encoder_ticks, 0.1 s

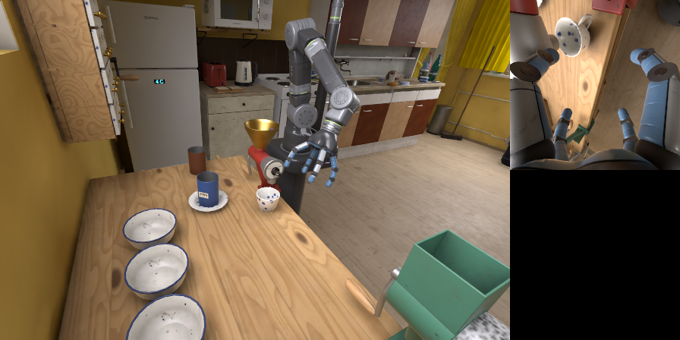R joints -75 -12 -86 126 131 -54 141, 384 -212 136, 10 -46 -88, 57 76 -33, 134, tips 0 -75 146, 75 0 147, 0 75 147, -74 0 147. Camera 932 -685 532, -78 39 -49, 43 90 5
1197,1909,1072,3480,3540,1436,3652,134,0,-75,146,75,0,147,0,75,147,-74,0,147

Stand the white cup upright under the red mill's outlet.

done
